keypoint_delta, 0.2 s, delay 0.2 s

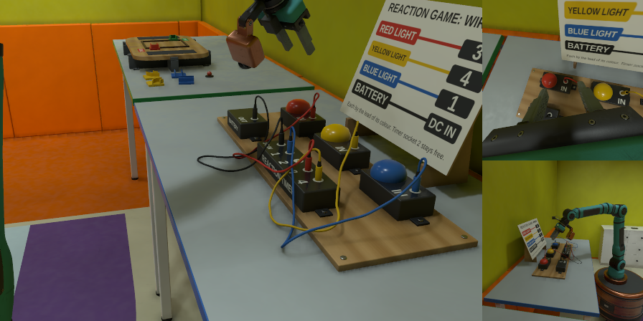R 129 186 1104, 47 79 40, 65 0 -76, 56. Camera 418, 0 39 92, 100 -1 0

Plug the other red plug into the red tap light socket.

R500498499
